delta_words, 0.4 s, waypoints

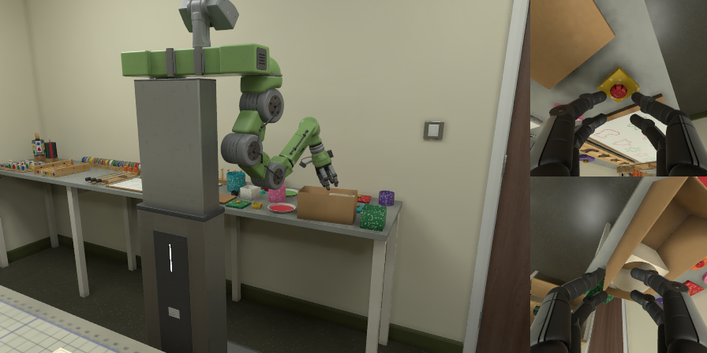R 272 369 1472, 37 93 5, -15 0 99, 35, tips 18 -26 146, 18 25 147, -18 25 147, -18 -25 147. L -475 504 1910, -19 93 32, -87 -1 -49, 34, tips 18 25 147, 18 -25 147, -18 -25 147, -18 26 147. Base. Camera 544, 0 22 97, 100 0 0

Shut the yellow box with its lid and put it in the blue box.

R near 1 open 1t500500500i500500500m500500500r500500500 L down 7 near 1 tipaway 0 open 1t500500500i500500500m500499501r500499500 B500500500
